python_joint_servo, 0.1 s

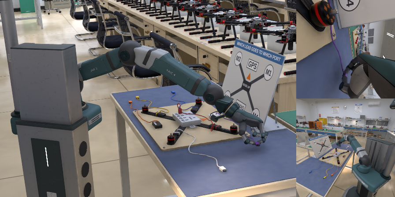R joints 95 58 61 8 -53, -24 -801 19, -51 -39 -77, 57 -82 3, 2, tips 16 34 106, 19 58 108, 7 44 64. Torso joints 529. Base. Camera -1597 -1085 705, 87 38 -30, 39 -92 -6
arm.servo_j([1.653, 1.010, 1.058, 0.140, -0.925])
arm.gripper.move(0.002)
arm.move_thumb(0.016, 0.034, 0.106)
arm.move_index(0.019, 0.058, 0.108)
arm.move_middle(0.007, 0.044, 0.064)
torso.move(0.529)
base.move(0.000, 0.000, 0.000)

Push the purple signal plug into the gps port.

arm.servo_j([1.645, 0.954, 1.032, 0.292, -0.805])
arm.gripper.move(0.000)
arm.move_thumb(0.019, 0.044, 0.102)
arm.move_index(0.020, 0.049, 0.103)
arm.move_middle(0.007, 0.045, 0.062)
